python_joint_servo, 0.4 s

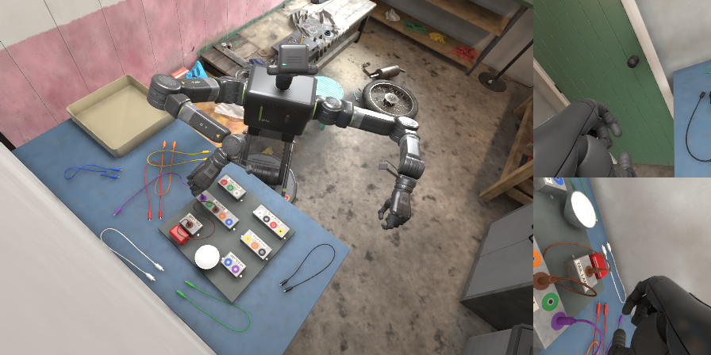R joints 133 35 -111 111 70 -103 70, 510 -239 156, -8 -53 -84, 97 -23 6, 11, tips 17 28 106, 18 65 108, 6 44 74, -10 41 66, -22 39 60. L joints 106 87 -77 103 89 -50 19, 538 435 191, 36 -21 -91, -93 0 -37, 11, tips 17 -29 106, 18 -65 108, 6 -43 74, -10 -40 66, -22 -39 60. Torso joints 183. Base. Camera 1012 -33 1103, -53 4 -85, -14 98 13
right.servo_j([2.327, 0.618, -1.941, 1.936, 1.226, -1.795, 1.221])
right.gripper.move(0.011)
right.move_thumb(0.017, 0.028, 0.106)
right.move_index(0.018, 0.065, 0.108)
right.move_middle(0.006, 0.044, 0.074)
right.move_ring(-0.010, 0.041, 0.066)
right.move_little(-0.022, 0.039, 0.060)
left.servo_j([1.855, 1.521, -1.335, 1.791, 1.552, -0.875, 0.339])
left.gripper.move(0.011)
left.move_thumb(0.017, -0.029, 0.106)
left.move_index(0.018, -0.065, 0.108)
left.move_middle(0.006, -0.043, 0.074)
left.move_ring(-0.010, -0.040, 0.066)
left.move_little(-0.022, -0.039, 0.060)
torso.move(0.183)
base.move(0.000, 0.000, 0.000)

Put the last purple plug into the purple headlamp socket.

right.servo_j([2.334, 0.706, -1.980, 1.820, 1.262, -1.774, 1.328])
right.move_middle(0.006, 0.043, 0.074)
left.servo_j([1.855, 1.521, -1.336, 1.791, 1.554, -0.874, 0.338])
left.move_thumb(0.017, -0.028, 0.106)
left.move_index(0.018, -0.066, 0.108)
left.move_ring(-0.010, -0.040, 0.067)
left.move_little(-0.021, -0.039, 0.060)
